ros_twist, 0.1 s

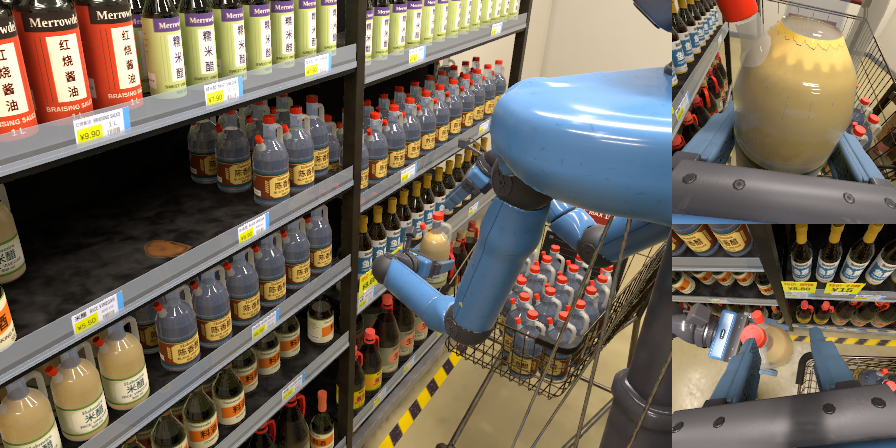R 607 130 1108, 32 52 -79, 85 -52 0, 52. L 591 165 936, 56 -79 -26, -81 -58 0, 84. Camera -773 687 1769, 88 -15 -45, -17 -99 1

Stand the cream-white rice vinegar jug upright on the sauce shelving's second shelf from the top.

right_twist: {linear: {x: 0.121, y: -0.154, z: -0.056}, angular: {x: 0.06, y: -0.05, z: -0.35}}
right_gripper: {position: 0.052}
left_twist: {linear: {x: -0.079, y: 0.142, z: 0.066}, angular: {x: 0.02, y: 0.02, z: 0.38}}
left_gripper: {position: 0.076}
